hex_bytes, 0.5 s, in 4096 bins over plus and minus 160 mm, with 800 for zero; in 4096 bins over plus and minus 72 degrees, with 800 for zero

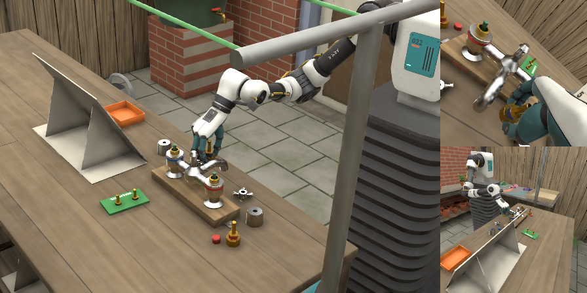R -14 873 1420, 0 100 0, -75 0 -66, 28, tips 15 24 124, 24 68 125, 6 68 125, -10 43 56, -22 42 51. Base. Camera 949, 1 51 86, 100 -2 0

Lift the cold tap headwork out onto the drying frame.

836780A877FC80182BDA17DF6E686781C88282980088B842800800800800800800800800800
